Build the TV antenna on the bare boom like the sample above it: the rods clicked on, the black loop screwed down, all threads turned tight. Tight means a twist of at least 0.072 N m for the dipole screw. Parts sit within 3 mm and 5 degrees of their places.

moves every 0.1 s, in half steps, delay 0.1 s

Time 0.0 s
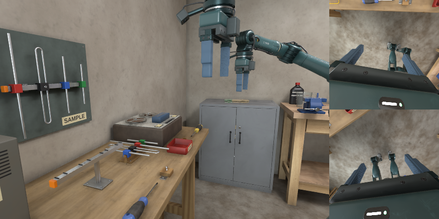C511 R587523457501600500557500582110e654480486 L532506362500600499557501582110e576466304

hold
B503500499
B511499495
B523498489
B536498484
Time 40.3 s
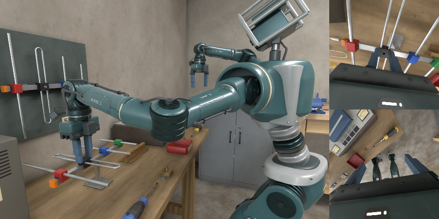C511 R553523530501600499575500566110e626480542 L436567388500600500539500592029e501529354

L501494501
L501500501
L500504503
L500508500
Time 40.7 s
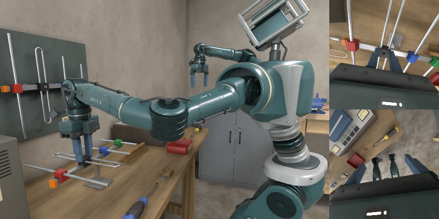C511 R553523530501600499575500566110e626480542 L436567388500600500539500592029e501529354

L500510500
hold
hold
L500506500
L500500500
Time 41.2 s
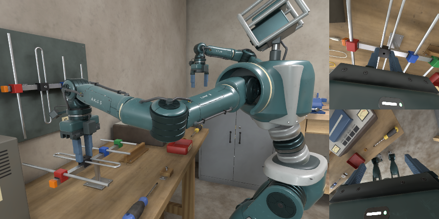C511 R554523530501600499575500566110e626480542 L436567388500600500539500592029e501529354

L499500499
hold
hold
L500504500
L500508500
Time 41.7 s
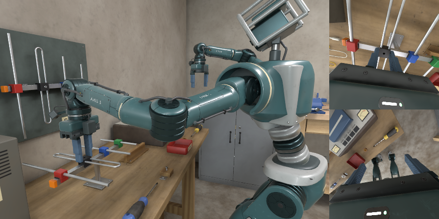C511 R553523530501600499575500566110e626480542 L436567388500600500539500592029e501529354

L500510500
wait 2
L500506500
L500502500
L499500499
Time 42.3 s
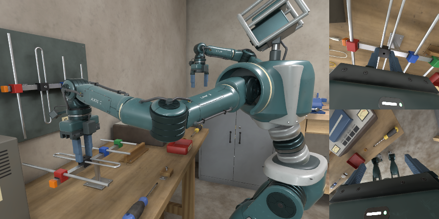C511 R554523530501600499575500566110e626480542 L436567388500600500539500592029e501529354

hold
hold
L500504500
L500508500
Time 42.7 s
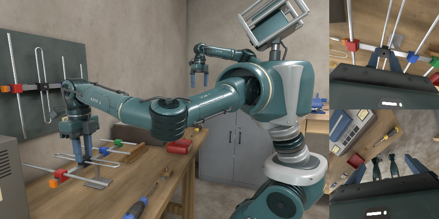C511 R553523530501600499575500566110e626480542 L436567388500600500539500592029e501529354

L500508500
hold
L500506500
hold
hold
L500500500
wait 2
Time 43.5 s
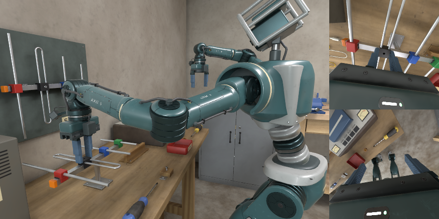C511 R553523530501600499575500566110e626480542 L436567388500600500539500592029e501530354

hold
L500500500500500500511
hold
hold
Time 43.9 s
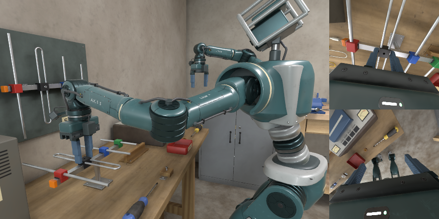C511 R553523530501600499575500566110e626480542 L436567388500600500539500592038e501530354

hold
L500494500
L501480501
L514470506500500500480
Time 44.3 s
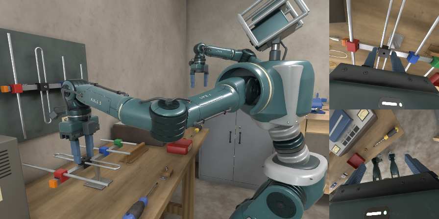C511 R553523530501600499575500566110e626480542 L436567388500600500539500592040e501529354

L546470518e513526491
L575478527e525538480
L595488531e533542476
L603496534e536530471
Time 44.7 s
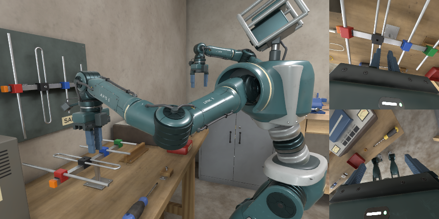C511 R553523530501600499575500566110e626480542 L447561392499600500539501592020e503533353

L604500536e536516468
L603504537e531508472
L603510537501500499500e533500471
L601522538e531496472
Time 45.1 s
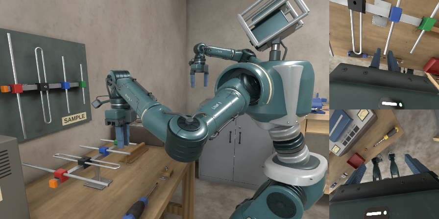C511 R553523530501600499575500566110e626480542 L468561399499600499539501592020e510538347

L599536535e531494472
L594548534e530504479
L590556532
L585558532
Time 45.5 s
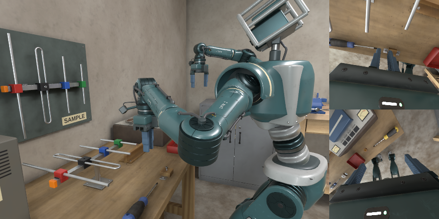C511 R553523530501600499575500566110e626480542 L488569406499600500539501592020e517537341

L573552528
L558544520
L535536512
L517528507
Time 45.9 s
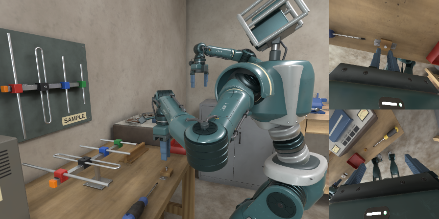C511 R553523530501600499575500566110e626480542 L502579411500600500539500592020e520540340

L505518503
L503508500500500500500
hold
hold
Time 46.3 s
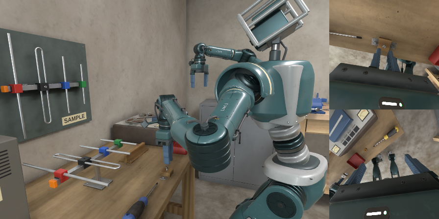C511 R553523530501600499575500566110e626480542 L503583412500600500539500592020e521540339

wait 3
L490512501
L484524503
L487532501
L494530500
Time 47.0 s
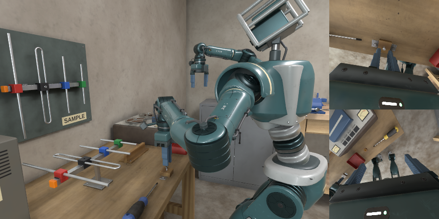C511 R553523530501600499575500566110e626480542 L502585412500600500539500592020e521540340

L499518499
L500506500
hold
L501500501499500501480
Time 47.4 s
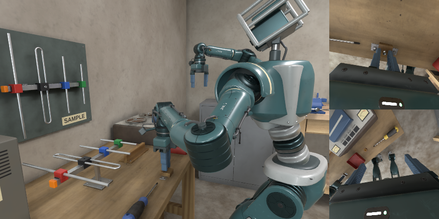C511 R553523530501600499575500566110e626480542 L501589412500600500539500592020e521540339

hold
L500500500500500500500
hold
hold
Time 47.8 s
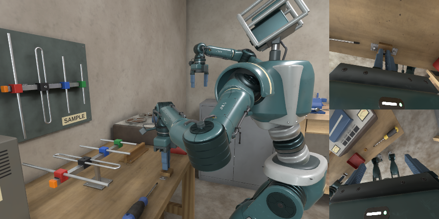C511 R553523530501600499575500566110e626480542 L501589412500600500539500592008e521540340

hold
L500482500
L494460500
L475440493
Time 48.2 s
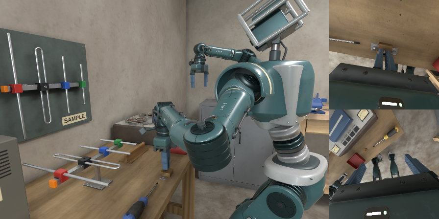C511 R553523530501600499575500566110e626480542 L501588412500600500539500592008e521540340

L453430483
L432428475
L421432471
L417432470
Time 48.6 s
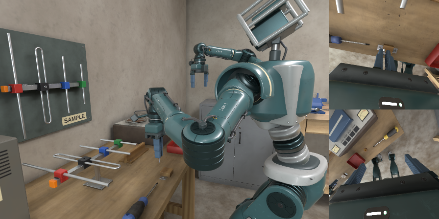C511 R553523530501600499575500566110e626480542 L492574409500600500539500592008e518540341

L417432470500500500500
L414438467
L411446467
L404464465
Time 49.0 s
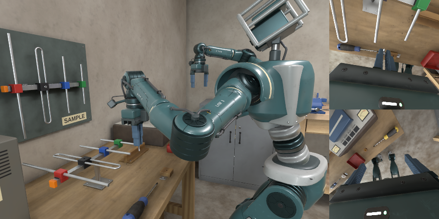C511 R553523530501600499575500566110e626480542 L475560402500600500539500592008e512535344

L399480462
L395492460
L396494461
L404496462
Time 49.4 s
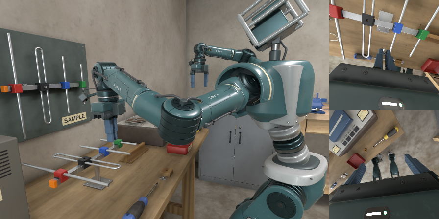C511 R553523530501600499575500566110e626480542 L454555395501600500539499592008e506527348

L417498467
L442508477
L468518488
L488518495
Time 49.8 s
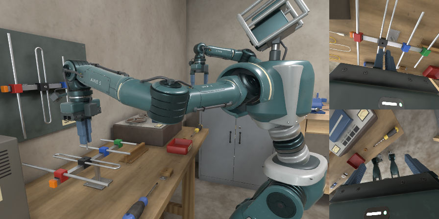C511 R553523530501600499575500566110e626480542 L437554389501600500539499592008e501518353

L495510497
L499504499
hold
hold
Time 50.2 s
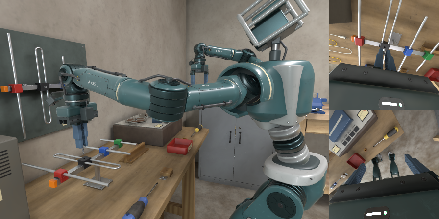C511 R553523530501600499575500566110e626480542 L436556388500600500539500592008e500518353

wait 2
L500502500
L503506500
L504510502
L503512500
L501512501
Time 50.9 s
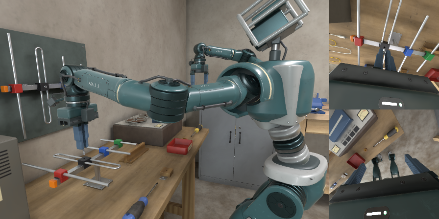C511 R553523530501600499575500566110e626480542 L436558388500600500539500592008e501518353

L500512500
L500512500
L500512500
L500512500
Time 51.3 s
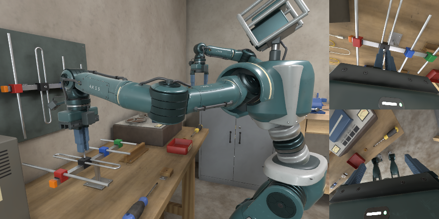C511 R553523530501600499575500566110e626480542 L436560388500600500539500592008e501519353

L500514500
L500502500
hold
hold
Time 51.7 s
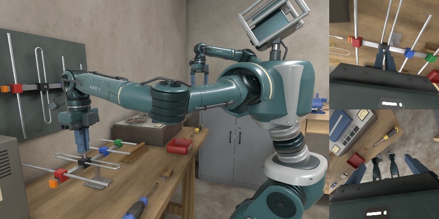C511 R554523530501600499575500566110e626480542 L436560388500600500539500592008e501519353

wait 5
L500504500
hold
L500506500
hold
hold
hold
L501506499
hold
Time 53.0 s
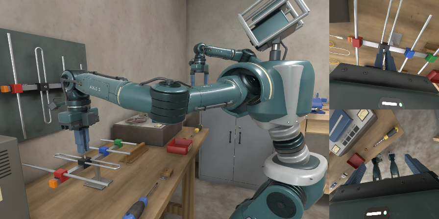C511 R554523530501600499575500566110e626480542 L436560388500600500539500592008e501519353

hold
L499506499
L497506497
L499506499
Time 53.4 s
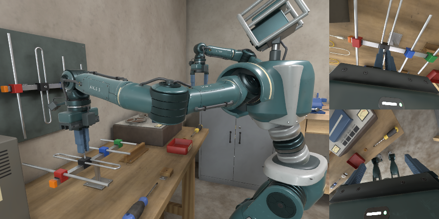C511 R554523530501600499575500566110e626480542 L436560388500600500539500592008e501519353

L499506501
hold
hold
L500506503
L501506504
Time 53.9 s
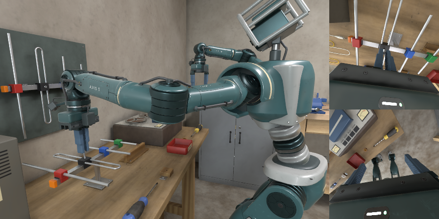C511 R554523530501600499575500566110e626480542 L436560388500600500539500592008e501519353

L503504503
L503504500
L503506497
L504506496
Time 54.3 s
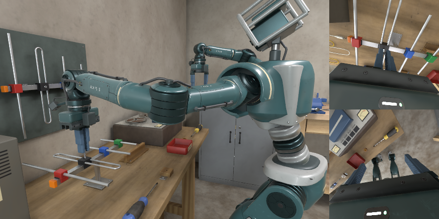C511 R553523530501600499575500566110e626480542 L436560389500600500539500592008e501519353

hold
L502506493
L499506493
L498506494
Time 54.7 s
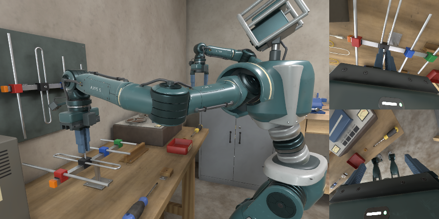C511 R553523530501600499575500566110e626480542 L437560388500600500539500592008e502520352

L496506496
L495506497
L493506498
L493506501
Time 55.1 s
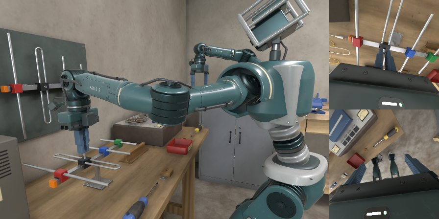C511 R554523530501600499575500566110e626480542 L436560388500600500539500592008e501519353

L494506502
L496506504
L499506501
L501506499
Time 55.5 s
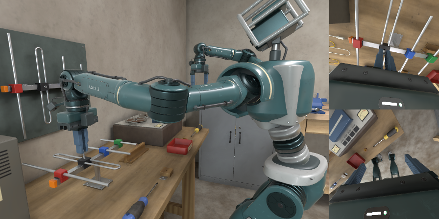C511 R554523530501600499575500566110e626480542 L435561388500600500539500592008e501518353

hold
hold
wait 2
L500504500
hold
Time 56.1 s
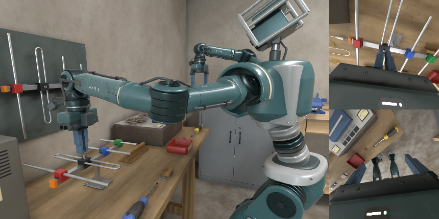C511 R553523530501600499575500566110e626480542 L435561388499600500539500592008e501519353

L500506500
hold
L501506501
L503506503
L502506506
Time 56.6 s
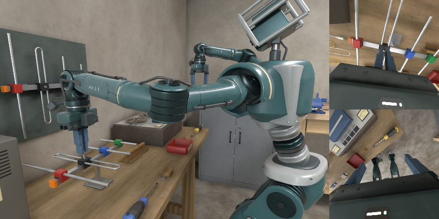C511 R553523530501600499575500566110e626480542 L435561388500600500539500592008e501519353

L504506504
L503504503
L500504500
hold
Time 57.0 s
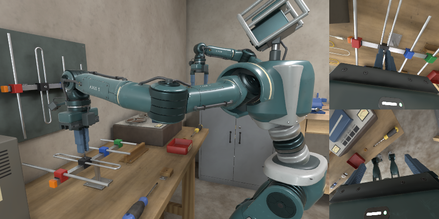C511 R553523530501600499575500566110e626480542 L436561389500600500539500592008e501519353

L500506500
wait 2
L501506499
L503506500
L506506500
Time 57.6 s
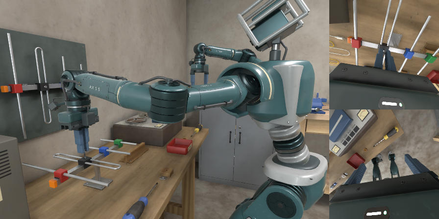C511 R553523530501600499575500566110e626480542 L436561389500600500539500592008e501519353

L507506499
L507506499
L507506499
L506506498
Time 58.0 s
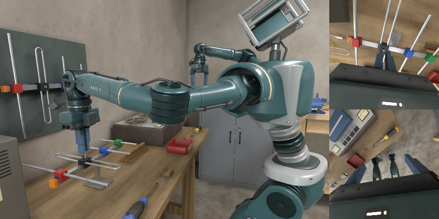C511 R553523530501600499575500566110e626480542 L437560389499600500539501592008e501520353

L504506496
L502506496
L500506494
L499506493
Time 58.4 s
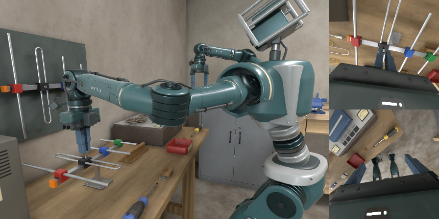C511 R554523530501600499575500566110e626480542 L437560389500600500539500592008e502520352

L499506493
L498506494
L495506494
hold
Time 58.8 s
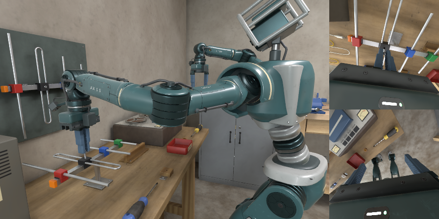C511 R554523530501600499575500566110e626480542 L437560388500600500539500592008e502520352

L495506497
L496506498
L496506501
L496506501
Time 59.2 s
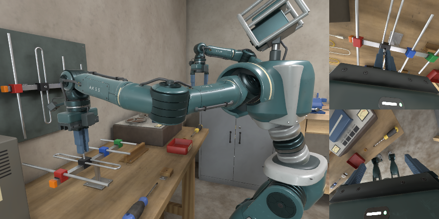C511 R554523530501600499575500566110e626480542 L436560387500600500539500592008e501520353

L493506501
L494506502
L496506504
L498506504
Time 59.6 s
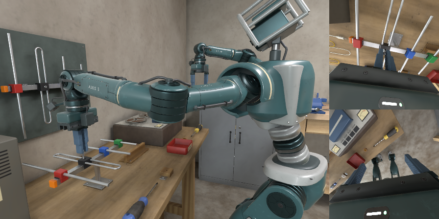C511 R554523530501600499575500566110e626480542 L436561388500600500539500592008e501519353

L498506504
L500504503
L501504504
L501506504
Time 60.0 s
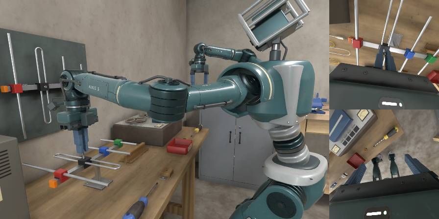C511 R553523530501600499575500566110e626480542 L435561388500600499539500592008e501518353

L503504503
L501500499
L500502500
L500504500
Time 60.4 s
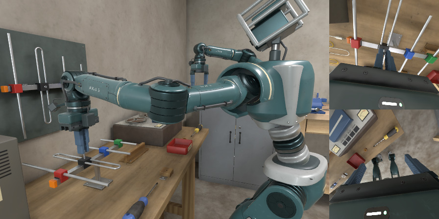C511 R553523530501600499575500566110e626480542 L436561389500600500539500592008e501519353

L500506500
L500506500
L500506500
L500506500
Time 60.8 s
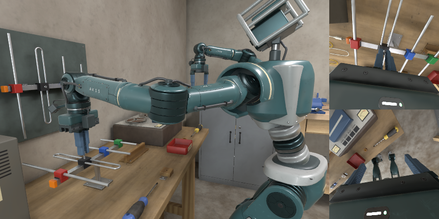C511 R553523530501600499575500566110e626480542 L436562389500600500539500592008e501519353

L500506500
L500506500
L500506500
L500506500
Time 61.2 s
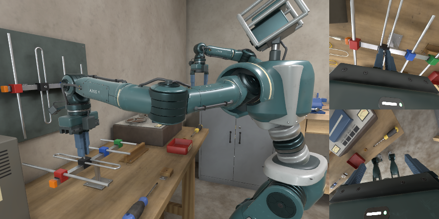C511 R553523530501600499575500566110e626480542 L436564389500600500539500592008e501519353

L500506500
L499508499
hold
L499510499
hold
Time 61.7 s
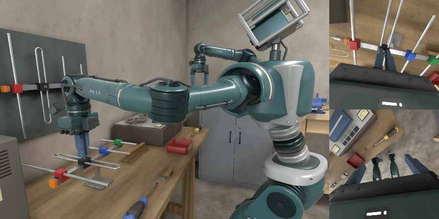C511 R554523530501600499575500566110e626480542 L436564389500600500539500592008e501519353

L500508500
L501508499499500499500
L501506499
L500502500500500500500
hold
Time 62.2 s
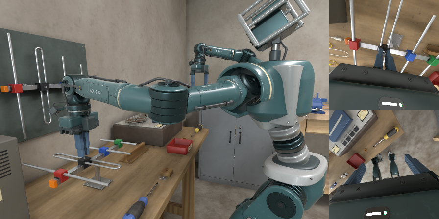C511 R553523530501600499575500566110e626480542 L436564389500600500539500592008e501519353

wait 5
L500504500
hold
L500506500
hold
hold
L497506500
L499506501
L501506501
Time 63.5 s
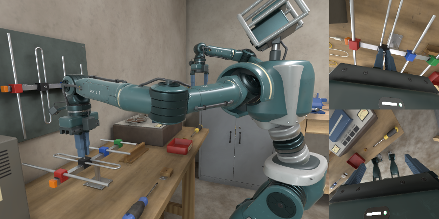C511 R554523530501600499575500566110e626480542 L436564389500600500539500592008e501519353

L503506500
L503506497
hold
L500506497
